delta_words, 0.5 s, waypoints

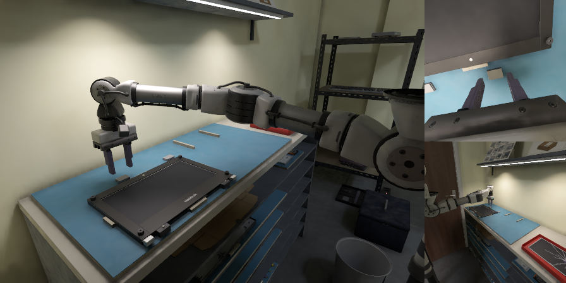R -279 315 625, 0 100 0, -62 0 -79, 46. Base. Camera 376, -1 36 93, 100 2 0

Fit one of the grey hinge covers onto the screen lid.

R down 36 tipaway 0 B500500500
